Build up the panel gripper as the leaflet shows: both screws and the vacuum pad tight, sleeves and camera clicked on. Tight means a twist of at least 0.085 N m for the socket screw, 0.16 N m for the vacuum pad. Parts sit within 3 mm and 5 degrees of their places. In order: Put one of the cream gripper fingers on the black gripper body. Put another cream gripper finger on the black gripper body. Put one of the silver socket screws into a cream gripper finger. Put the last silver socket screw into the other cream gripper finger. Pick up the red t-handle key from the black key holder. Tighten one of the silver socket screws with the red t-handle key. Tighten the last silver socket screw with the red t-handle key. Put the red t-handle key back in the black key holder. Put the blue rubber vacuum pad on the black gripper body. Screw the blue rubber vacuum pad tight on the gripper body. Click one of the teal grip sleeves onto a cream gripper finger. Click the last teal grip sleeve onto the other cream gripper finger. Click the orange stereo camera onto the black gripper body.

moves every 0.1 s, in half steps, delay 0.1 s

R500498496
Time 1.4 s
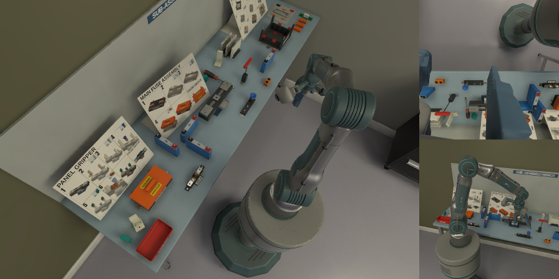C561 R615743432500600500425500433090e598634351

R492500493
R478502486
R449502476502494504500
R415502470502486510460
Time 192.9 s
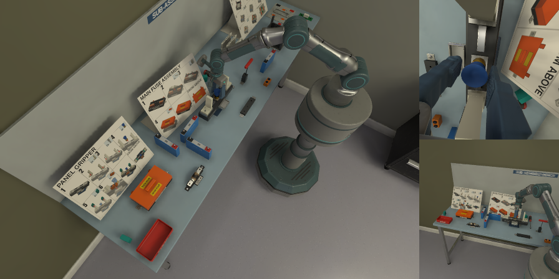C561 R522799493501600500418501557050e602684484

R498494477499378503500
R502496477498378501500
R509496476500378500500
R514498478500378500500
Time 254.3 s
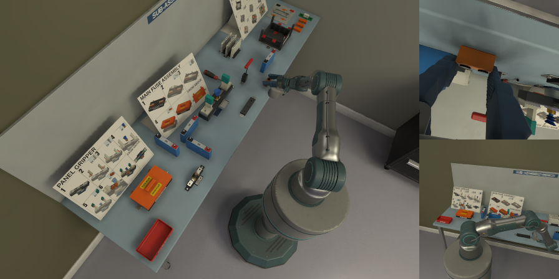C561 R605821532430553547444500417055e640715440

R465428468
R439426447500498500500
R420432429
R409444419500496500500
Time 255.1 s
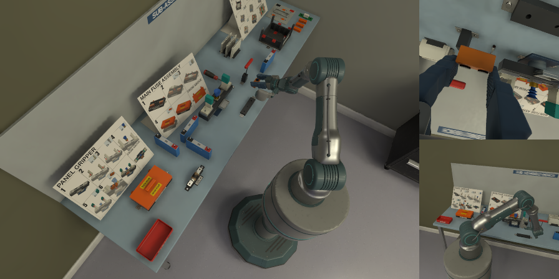C561 R577799509429553547445501416055e625684431

R400474415498496501500
R400480415
R398484416501496502500
R396492416
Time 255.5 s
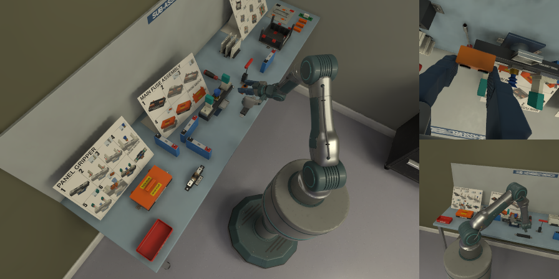C561 R557795493429553546446500416055e611675424

R398502420
R411514434500498500500
R429524452
R454526473
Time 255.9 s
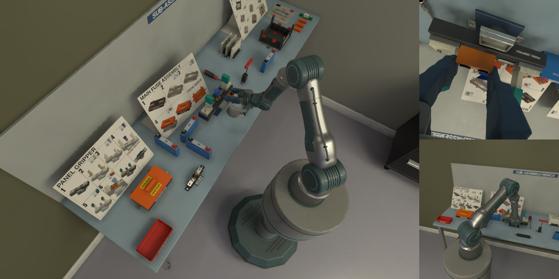C561 R537797479428553545447500415055e596673418

R476522487
R493512494
hold
R499496498
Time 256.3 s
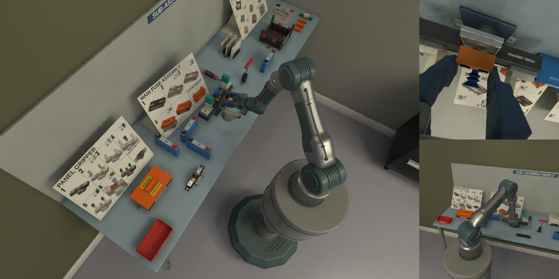C561 R532801477428553545447500415055e591677419

hold
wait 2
R501500497
R501504497
R501508497
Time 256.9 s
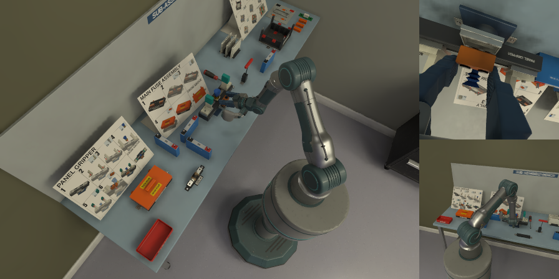C561 R532801477428553544448500415055e591677419

R500510496
R500508496
R499506498
R499506498
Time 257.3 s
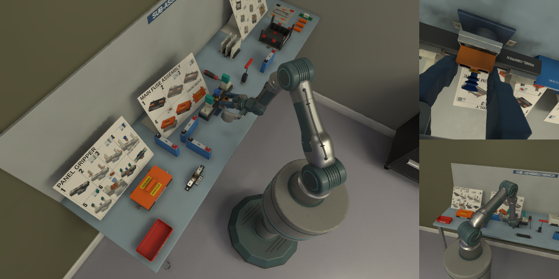C561 R532803476428553545447500415055e590679420

R501508497
R500508496
R501510497
R501508497
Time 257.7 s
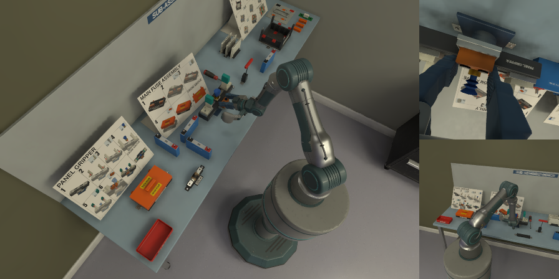C561 R532805477428553545447500415055e590680421

R500506496
hold
hold
R500510496
R501514497
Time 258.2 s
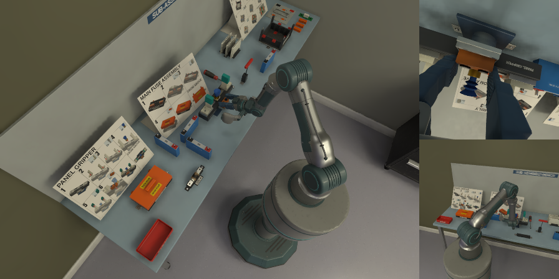C561 R532806477428553545448501415055e589681421

R501520497
R499526498
R498530496
R498534496
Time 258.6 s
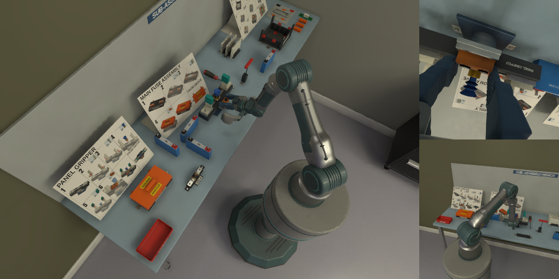C561 R532806477428552545448501415055e589682422

hold
hold
R498518496
R498506496
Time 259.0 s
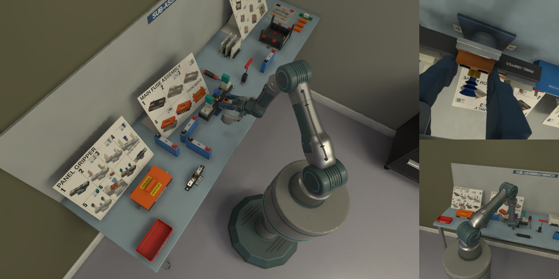C561 R532806477428551546448503415055e589683422

R498500496
R498496496
hold
R498494496
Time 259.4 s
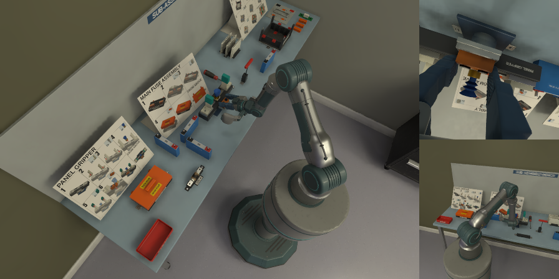C561 R532806477428553545448502415055e589681421

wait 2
R498496496496500502513
R498498496
R497496493
R494496487
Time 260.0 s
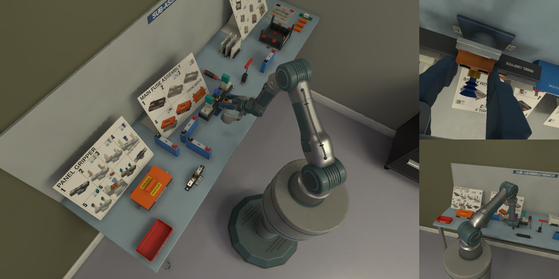C561 R532806477428553545448501415057e589681421

hold
R499496494
hold
hold
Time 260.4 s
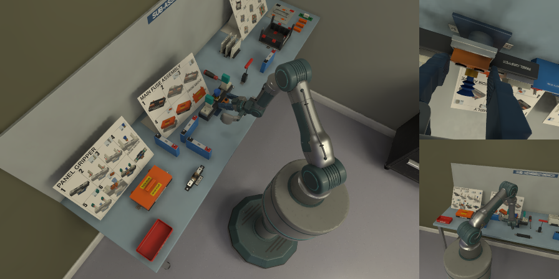C561 R531806475428553544448500415068e589681421

hold
hold
R507492492
R518484487
R528476480
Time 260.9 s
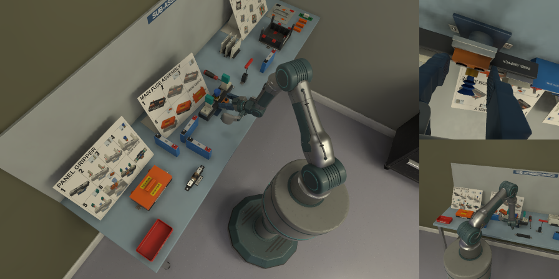C561 R532805475428553544448500415068e589680421

R534472477
R541458474
R546442471
R545426470
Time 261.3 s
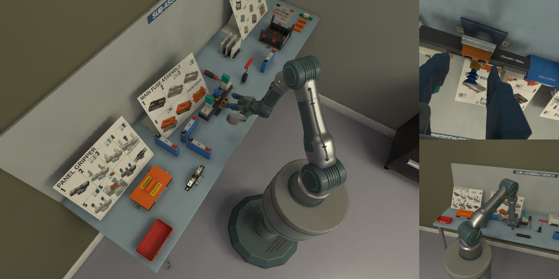C561 R540798470428553544447500415068e594674418

R541422474
R530436479
R518458487
R507480492
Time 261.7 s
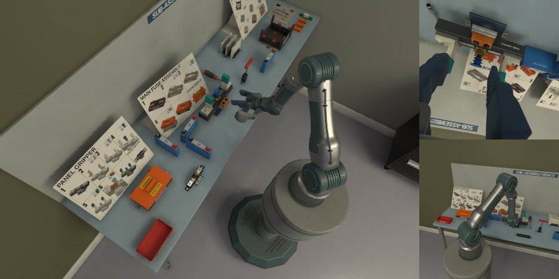C561 R547785465428553544447500415068e602661410

hold
hold
hold
hold
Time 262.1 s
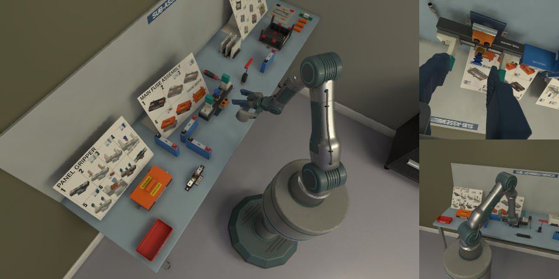C561 R548784465428553544448500415068e603659408

hold
hold
hold
hold
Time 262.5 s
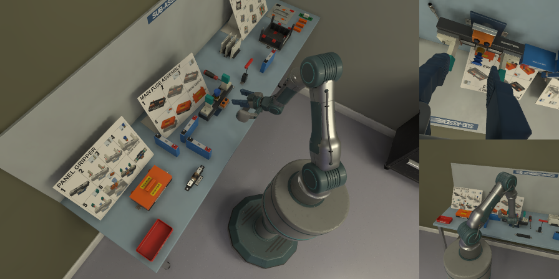C561 R548784465428553544448500415068e603659408

done
